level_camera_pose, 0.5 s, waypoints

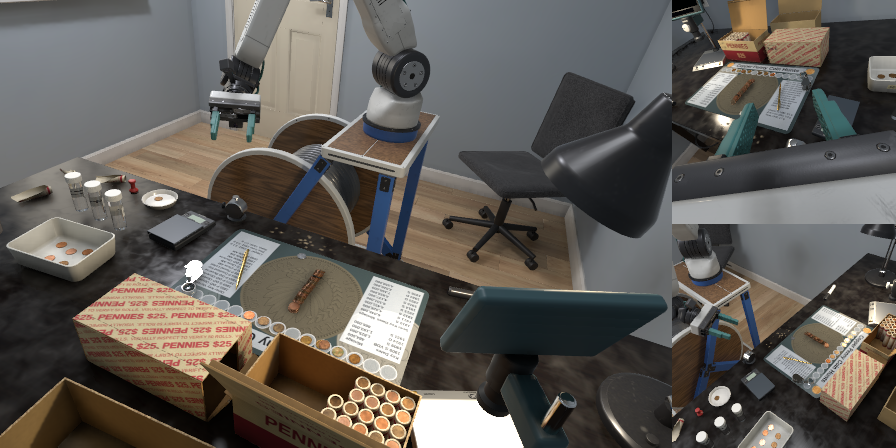R -191 348 846, 9 30 -95, -99 -2 -10, 62. Camera 538, 5 55 83, 100 -10 0
R452587461509530405401498490062

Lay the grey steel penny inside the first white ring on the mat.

R484611431501568427400500499026
